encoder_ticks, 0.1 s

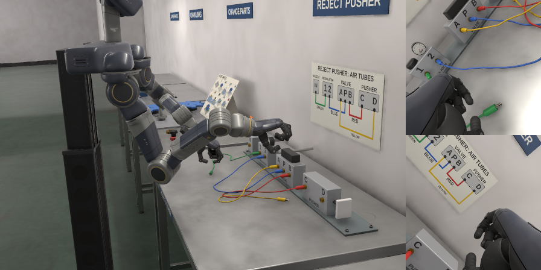R joints -7 26 37 104 33 -68 -53, 590 -281 228, 61 0 -79, 75 31 58, 14, tips 17 26 106, 17 67 107, 6 44 75, -10 40 66, -22 39 59. L joints 68 59 -126 123 10 -63 67, 369 137 40, 1 0 -100, -98 22 -1, 11, tips 17 -29 106, 17 -65 108, 6 -43 74, -10 -41 66, -21 -39 60. Torso joints 651. Base. Camera 293 -1635 631, 3 97 -25, 100 -4 -4
1968,2342,2463,3234,2420,1272,1441,14,17,26,106,17,67,107,6,44,75,-10,40,66,-22,39,59,2818,2721,610,3446,2158,1327,2815,11,17,-29,106,17,-65,108,6,-43,74,-10,-41,66,-21,-39,60,651,0,0,2048

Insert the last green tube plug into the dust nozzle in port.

1968,2342,2464,3234,2421,1272,1441,14,17,26,106,17,68,107,6,44,75,-10,40,66,-21,39,60,2827,2714,585,3420,2142,1367,2811,11,17,-28,106,17,-65,108,6,-44,74,-10,-41,66,-21,-39,60,651,0,0,2048
